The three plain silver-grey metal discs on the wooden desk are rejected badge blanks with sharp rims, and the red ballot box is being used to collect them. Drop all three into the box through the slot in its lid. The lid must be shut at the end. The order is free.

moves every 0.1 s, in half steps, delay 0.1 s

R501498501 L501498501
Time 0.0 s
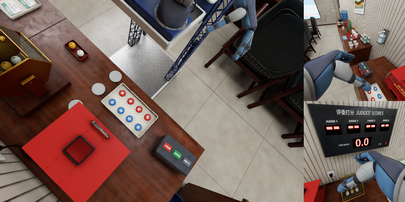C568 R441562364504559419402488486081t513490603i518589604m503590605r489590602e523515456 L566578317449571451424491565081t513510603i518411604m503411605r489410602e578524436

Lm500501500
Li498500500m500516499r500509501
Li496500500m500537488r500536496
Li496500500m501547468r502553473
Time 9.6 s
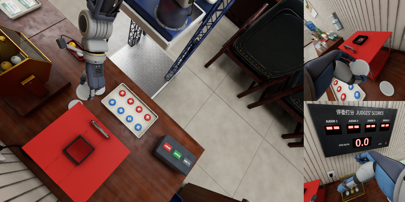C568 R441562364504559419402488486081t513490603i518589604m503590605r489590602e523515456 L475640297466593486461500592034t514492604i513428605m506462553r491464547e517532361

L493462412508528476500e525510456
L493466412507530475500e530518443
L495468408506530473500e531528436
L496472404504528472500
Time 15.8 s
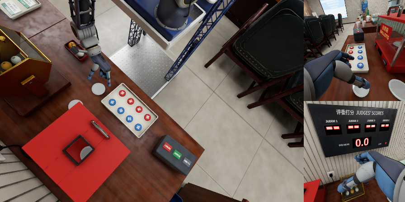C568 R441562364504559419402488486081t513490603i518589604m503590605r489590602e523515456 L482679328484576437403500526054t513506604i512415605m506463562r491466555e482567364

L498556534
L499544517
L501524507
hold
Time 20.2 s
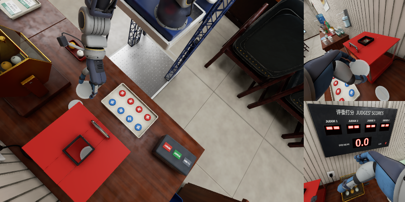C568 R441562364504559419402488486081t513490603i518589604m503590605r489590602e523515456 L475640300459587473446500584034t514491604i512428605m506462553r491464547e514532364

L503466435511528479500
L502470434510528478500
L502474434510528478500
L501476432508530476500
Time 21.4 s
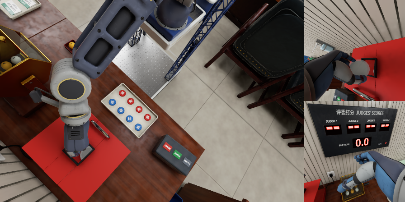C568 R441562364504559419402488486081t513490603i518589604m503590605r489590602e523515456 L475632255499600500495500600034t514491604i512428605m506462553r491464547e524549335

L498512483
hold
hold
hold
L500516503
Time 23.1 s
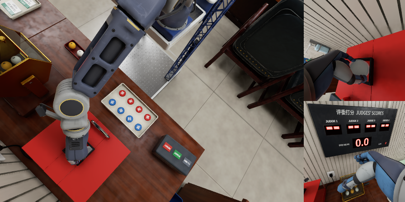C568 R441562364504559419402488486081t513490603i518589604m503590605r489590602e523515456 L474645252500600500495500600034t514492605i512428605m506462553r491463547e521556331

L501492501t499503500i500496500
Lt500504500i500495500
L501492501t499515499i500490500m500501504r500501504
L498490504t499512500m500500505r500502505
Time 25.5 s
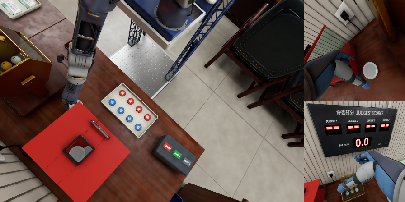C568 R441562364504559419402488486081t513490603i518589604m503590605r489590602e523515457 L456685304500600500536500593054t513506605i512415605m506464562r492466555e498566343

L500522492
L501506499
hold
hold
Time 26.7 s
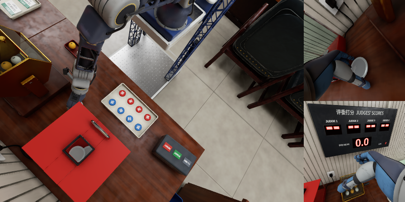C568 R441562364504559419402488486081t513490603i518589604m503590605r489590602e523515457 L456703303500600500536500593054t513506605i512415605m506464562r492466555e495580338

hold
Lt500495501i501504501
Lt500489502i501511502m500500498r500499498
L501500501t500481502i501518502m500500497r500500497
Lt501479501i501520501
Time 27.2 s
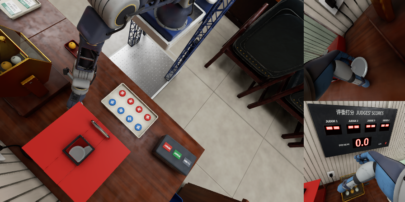C568 R441562364504559419402488486081t513490603i518589604m503590605r489590602e523515457 L456702303500600499536501593042t512498606i513424607m506464560r492466554e495580338

Lt501482500i501517501m500500497r500500498
Lt501485499i501513500r500500498
Lm500500497r500500498
Lr500500498
Li501513499m500500497r500500498
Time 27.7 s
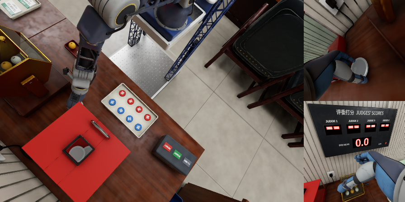C568 R441562364504559419402488486081t513490603i518589604m503590605r489590602e523515456 L456702303500600499536501593035t513493606i513429608m506464556r492466550e495580338

hold
L503502503i501514499r500499498
L504490507t501485499m500499499
L503474516e506476503
L505456536500498500500
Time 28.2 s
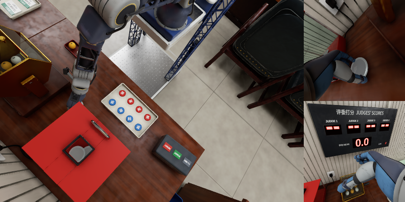C568 R441562364504559419402488486081t513490603i518589604m503590605r489590602e523515456 L456701304500600500536500593035t513493606i513429607m506463554r492465548e496578338

L510444553500494500500i501515499m500499499r500499499
L507426558500490500500
L505408550500484500500
L501396531500480500500
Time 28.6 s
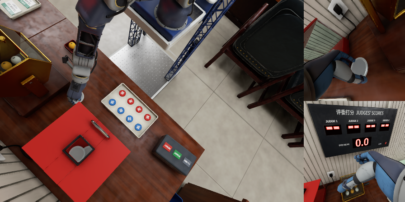C568 R441562364504559419402488486081t513490603i518589604m503590605r489590602e523515456 L457690313500600500533500595035t513493606i514429607m506462553r492464547e496568344

L500390508501480499500e523414552
L501390486501480499500t501484499e533424540
L503392470500478500500e540434529
L503396459500478500500
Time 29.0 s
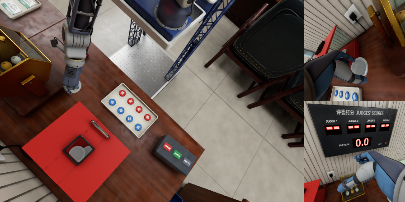C568 R441562364504559419402488486081t513490603i518589604m503590605r489590602e523515456 L457668315500600500518500598035t513493606i514429607m506462553r492464547e500549355

L507400448500478500500
L509408438501480504500
L513414431501482510500
L519424426500486521500
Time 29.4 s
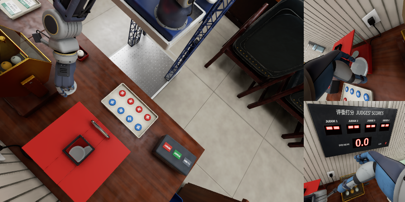C568 R441562364504559419402488486081t513490603i518589604m503590605r489590602e523515456 L458645302498600500501500600035t513493606i514429607m506462553r492464547e512538356

L522434423498490531500
L525444421498496537500
L527454419498500537500
L526468425498500534500
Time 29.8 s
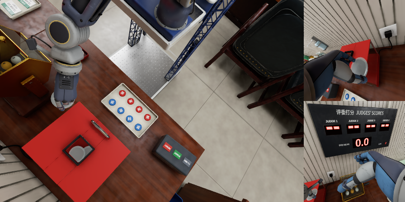C568 R441562364504559419402488486081t513490603i518589604m503590605r489590602e523515456 L462631286475597499495500600035t513493606i514429607m506462553r492464547e523534353

L527478432498500531500
L526486439499500528500e521510476
L524494449499500523500e542514457
L521500457499500520500e562520444
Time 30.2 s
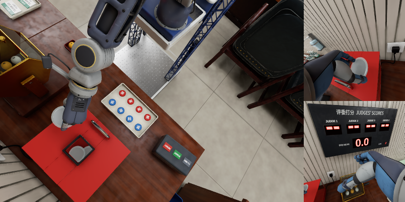C568 R441562364504559419402488486081t513490603i518589604m503590605r489590602e523515456 L467627271455589498495500600035t513493606i514429607m506462553r492464547e529536347

L519500458499500520500e571526438
L521502457499500520500
L525510447499500520500
L530522441499500520500
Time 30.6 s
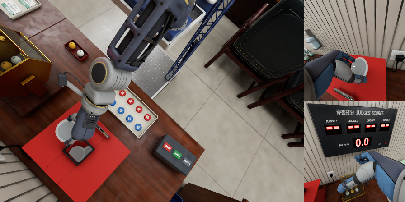C568 R441562364504559419402488486081t513490603i518589604m503590605r489590602e523515457 L471628262443582498495500600035t513493606i514429607m506462553r492464547e544543334

L528528450498500515500
L520528468498500510500
L508518488
hold
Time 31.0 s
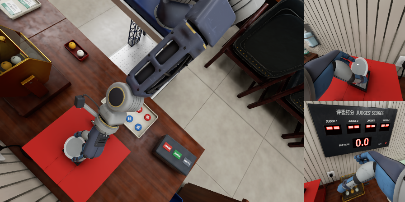C568 R441562364504559419402488486081t513490603i518589604m503590605r489590602e523515457 L475633253436577497495500600035t513493606i514429607m506462553r492464547e554552325

L500498503
hold
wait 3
L498498504
hold
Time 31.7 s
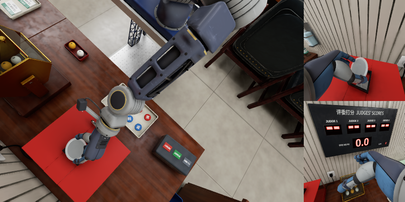C568 R441562364504559419402488486081t513490603i518589604m503590605r489590602e523515457 L475634252436577497495500600035t513493606i514429607m506462553r492464547e555553324

hold
hold
L500516503
L500532503
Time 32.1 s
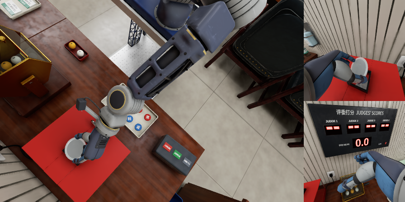C568 R441562364504559419402488486081t513490603i518589604m503590605r489590602e523515457 L475635252436577497495500600035t513493606i514429607m506462553r492464547e555553324

L500540503
L501534501
L501526501
L501518501
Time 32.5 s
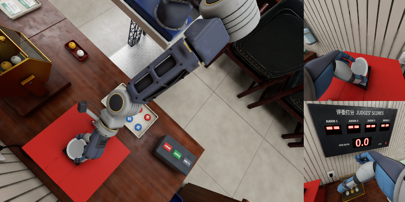C568 R441562364504559419402488486081t513490603i518589604m503590605r489590602e523515457 L475643253436577497495500600035t513493606i514429607m506462553r492464547e557560320

L500510503
hold
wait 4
L503496500
hold
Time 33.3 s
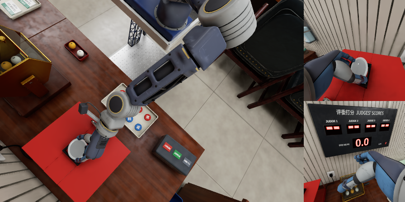C568 R441562364504559419402488486081t513490603i518589604m503590605r489590602e523515457 L475645253436577497495500600035t513493606i514429607m506462553r492464547e557562319

hold
hold
Lt501492500i500508500
L501496501t500501500i500501500
L501494501t500502500i500498500
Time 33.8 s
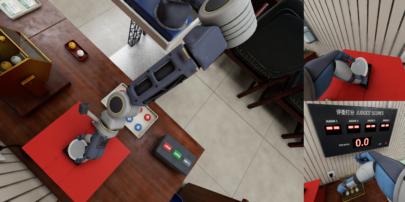C568 R441562364504559419402488486081t513490603i518589604m503590605r489590602e523515457 L475645252436577497495500600036t513493606i513428607m506462553r492464547e557562319

L500492503t500502500i500497500
L500492503
L503490503
L505474506t500505500i500496500m500501504r500501504
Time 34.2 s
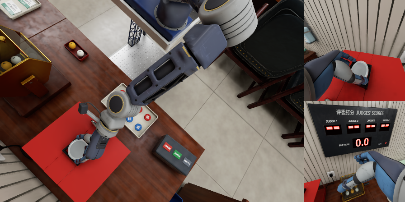C568 R441562364504559419402488486081t513490603i518589604m503590605r489590602e523515457 L475644252436577497495500600040t513496606i513425607m506462553r492464547e557560320

L508458515t500507499i500493499m500502506
L518442532500500497500t500507499i500494499m500502506r500501505
L529436550t500505499i500496499m500500505r500501504
L534436561500500494500m500500504r500501504
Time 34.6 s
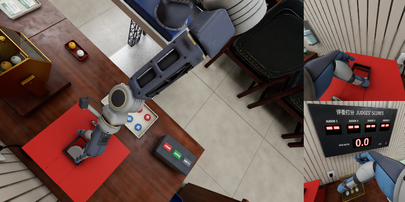C568 R441562364504559419402488486081t513490603i518589604m503590605r489590602e523515457 L477636256436577497495500600048t513502605i513420607m506464558r492465551e557553325

L536440564502500493500
L534438564502500493500i499498499
L535436560499500493500t500501500
L530440554500500494500
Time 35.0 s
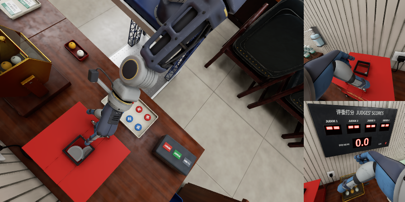C568 R441562364504559419402488486081t513490603i518589604m503590605r489590602e523515457 L484623268440580497495500600051t513505605i513418606m506464562r492466555e560537339

L527450548502500496500
L523466541500500497500
L518480532
L510490520
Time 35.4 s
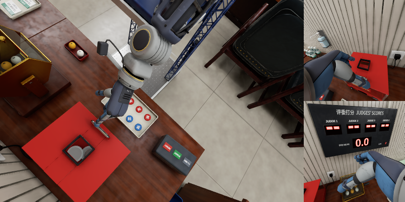C568 R441562364504559419402488486081t513490603i518589604m503590605r489590602e523515456 L490613279442582497495500600051t513506605i512419606m506464562r492466555e561525355

hold
hold
hold
hold
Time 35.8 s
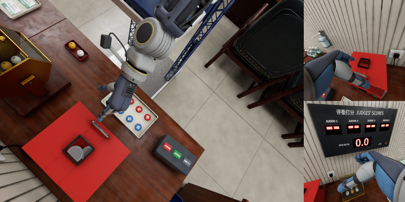C568 R441562364504559419402488486081t513490603i518589604m503590605r489590602e523515456 L491612281442582497495500600051t513506605i512419606m506464562r492466555e561525355

hold
hold
hold
hold
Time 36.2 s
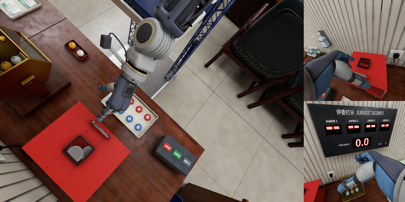C568 R441562364504559419402488486081t513490603i518589604m503590605r489590602e523515456 L491612281442582497495500600051t513506605i512419606m506464562r492466555e561525355

hold
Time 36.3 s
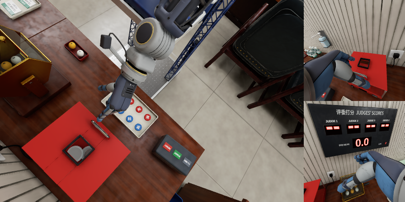C568 R441562364504559419402488486081t513490603i518589604m503590605r489590602e523515456 L491612281442582497495500600051t513506605i512419606m506464562r492466555e561525355

hold
hold
hold
hold
Li500497499
done
